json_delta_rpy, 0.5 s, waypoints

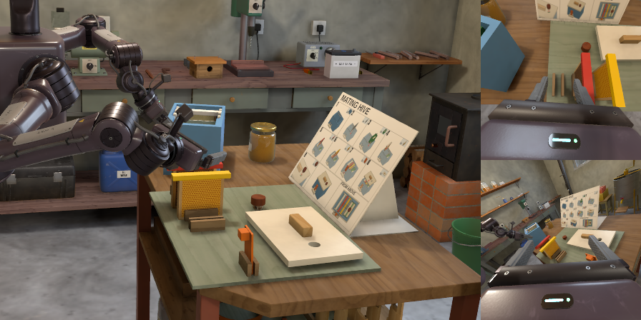R 323 -507 371, 77 63 -15, 55 -76 -34, 110. L 492 68 220, 65 -14 -74, -22 -98 0, 51. Base. Camera -218 -1780 792, 43 85 -31, 90 -43 5

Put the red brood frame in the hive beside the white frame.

{"right": {"position": {"x": -0.5, "y": -0.8, "z": 0.0}, "rotation": {"roll": -0.1, "pitch": -0.1, "yaw": 0.0}}, "left": {"position": {"x": -23.5, "y": -79.2, "z": -22.8}, "rotation": {"roll": -0.2, "pitch": -0.3, "yaw": 3.0}}, "base": {"forward": 0.2, "left": -0.9, "turn_left": 0.0}}
